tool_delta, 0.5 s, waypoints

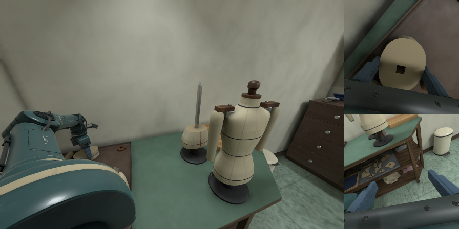R 428 421 -100, -12 42 90, 99 9 9, 110. L -498 470 547, 0 100 0, 78 0 -63, 87. Base. Head 44 23. Camera 1231, 0 39 92, 100 0 0

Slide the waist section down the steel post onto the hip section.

L500500481499501499488 B500500500 E502500
